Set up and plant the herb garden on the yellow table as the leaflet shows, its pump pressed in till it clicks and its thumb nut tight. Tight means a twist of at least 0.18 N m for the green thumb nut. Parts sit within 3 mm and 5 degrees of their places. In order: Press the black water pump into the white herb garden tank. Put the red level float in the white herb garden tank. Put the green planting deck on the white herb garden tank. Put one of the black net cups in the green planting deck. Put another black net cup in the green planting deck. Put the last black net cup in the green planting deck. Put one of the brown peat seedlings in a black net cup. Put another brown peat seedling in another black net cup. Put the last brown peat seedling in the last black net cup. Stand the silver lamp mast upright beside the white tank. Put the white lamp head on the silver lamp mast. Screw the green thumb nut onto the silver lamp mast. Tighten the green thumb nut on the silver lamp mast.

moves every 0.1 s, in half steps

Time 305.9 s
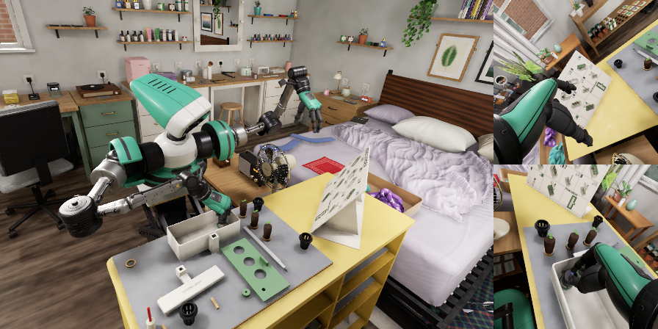C530 R491678468506595530599499483000t515537624i516556625m507544566r490542559l479540554e389646417 L572608534500600500442500581096t515512623i524395624m506394625r490460566l479461559e541631596

R498528500
R500522500
R500518500
R500518500e498502500
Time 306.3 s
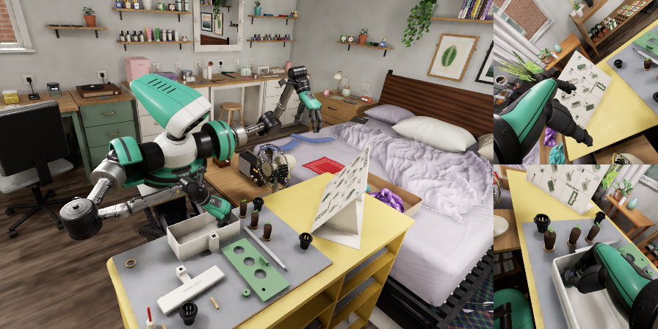C530 R491683468507595530599498483000t516536624i517555625m507544566r490542559l479540554e388648418 L572608534500600500442500581096t515512623i524395624m506394625r490460566l479461559e541631596

R500522500t500506499e498502500
R500522500t500507498i501495498r500500499
Rt500508498i501494498m500501499r500500498l500501499
Rt500509497i501492497m500501498r500501498l500501498
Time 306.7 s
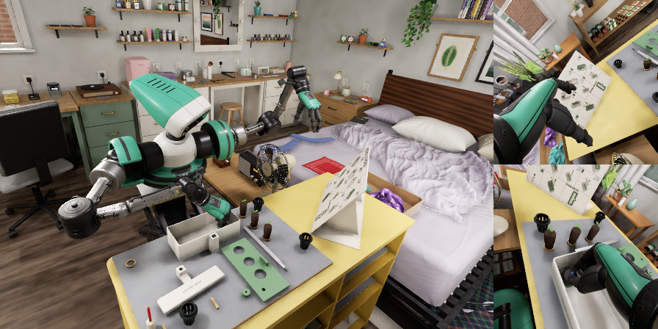C530 R490683468507595530599498483000t517537624i517555625m507544566r490542558l479540553e388647418 L571608535500600500442500581096t515512623i524395624m506394625r490460566l479461559e541631596

Ri501491497r500501498
Ri501492497m500500498
Rt499507498i500494498
Rt499506499i500496499
R502516502t499505499i500497499m500500501
R502512500t499504499i500498499m500500502r500499501l501500501
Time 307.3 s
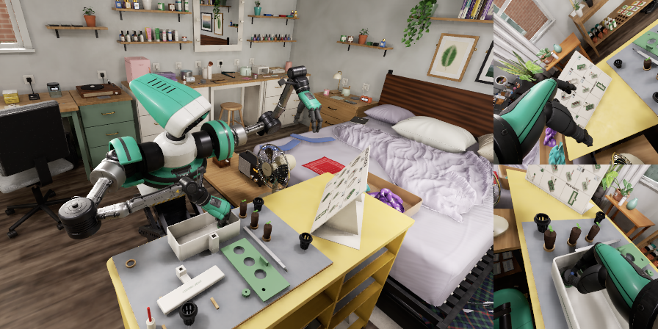C530 R490683468507595530599499483000t516537624i516555625m507545564r490543557l478541552e388647417 L571608535500600500442500581096t515512623i524395624m506394625r490460566l479461559e541631596

R502508500t499503499m500499503r500499502l501499502
R502502500i500498500m500499503r500499503
R502498500t499503500i500499500l500499502
R500494500m500500502r500499502l500500502
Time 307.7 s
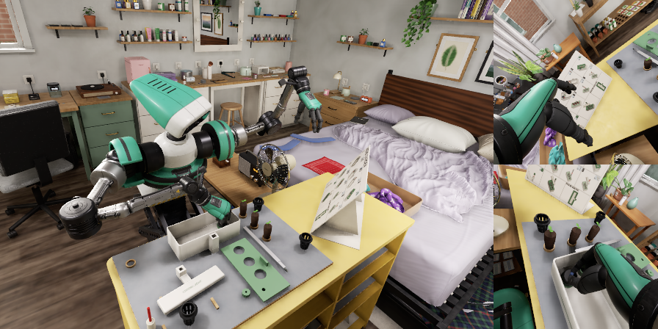C530 R490683468506595530599499483000t515536624i516555625m507544567r490542560l478540554e388647417 L572608534500600500442500581096t515512623i524395624m506394625r490460566l479461559e541631596

R500494500
Rm499500502r500500502
Rt501503499r500500501l501500501
hold
Rt501502499i500499500
Rt500501500i500499500l499500500
R500498500t499500500i500501500
Rt500499500i500502500
Rt500498500i500503500
